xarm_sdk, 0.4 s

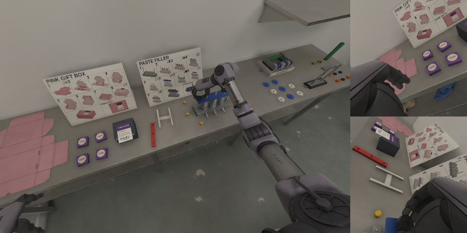R 572 -453 152, 2 -1 -100, 66 75 1, 22, tips 15 28 124, 22 66 125, 5 65 125, -12 42 56, -28 39 51. L 443 359 216, 0 0 -100, -100 0 0, 96, tips 15 12 123, 26 -105 124, 5 -106 125, -16 -106 122, -40 -102 103. Base. Head -34 58. Camera 217 -38 776, 44 -30 -85, -56 -83 0
right.set_servo_cartesian([571.7, -452.5, 152.2, 179.6, 1.1, 138.5])
right.set_gripper_position(197)
right.move_thumb(15.2, 28.4, 124.1)
right.move_index(22.2, 66.4, 124.9)
right.move_middle(5.0, 64.8, 125.2)
right.move_ring(-11.7, 41.9, 56.1)
right.move_little(-27.5, 39.2, 51.1)
left.set_servo_cartesian([443.0, 358.8, 216.0, -180.0, 0.0, -90.0])
left.set_gripper_position(850)
left.move_thumb(15.0, 12.0, 123.1)
left.move_index(25.9, -105.4, 124.4)
left.move_middle(5.0, -106.2, 125.3)
left.move_ring(-16.1, -106.3, 121.7)
left.move_little(-39.7, -102.0, 103.2)
base.move(0.0, 0.0, 0.0)
head.move(-33.9, 57.9)

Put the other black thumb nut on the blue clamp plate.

right.set_servo_cartesian([571.8, -452.5, 151.2, 179.0, 0.6, 98.8])
right.set_gripper_position(60)
right.move_thumb(15.8, 37.5, 122.0)
right.move_index(22.2, 61.6, 123.9)
right.move_middle(5.0, 58.9, 123.1)
right.move_ring(-11.7, 42.9, 56.1)
right.move_little(-27.5, 40.2, 51.2)
left.set_servo_cartesian([443.0, 358.6, 216.0, -180.0, 0.0, -90.0])
base.move(-0.1, 0.1, 0.0)
